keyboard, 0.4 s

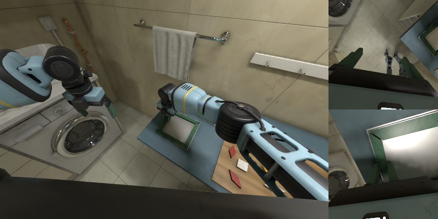R 17 550 416, 0 100 1, 85 0 -53, 23. L -264 344 279, 0 100 0, 100 0 -6, 110. Base. Camera 1355, 0 75 66, 100 0 0

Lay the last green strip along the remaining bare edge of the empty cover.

R> r1 z15
